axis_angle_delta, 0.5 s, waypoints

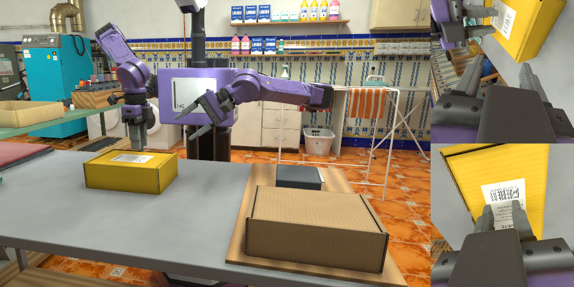R 527 -52 928, 0 1 -100, 100 2 0, 32. L 526 102 988, 22 -80 -56, -1 57 -82, 60. Base. Camera 1299 374 1166, -94 -22 -27, -23 97 0

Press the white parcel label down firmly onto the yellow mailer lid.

right position: -2.1 -11.5 4.8; rotation: 1.00 0.10 0.00 3.8; gripper: 6.0
left position: 0.0 -0.1 0.0; rotation: 0.84 -0.53 0.14 0.1
base: 0.0 0.0 0.0
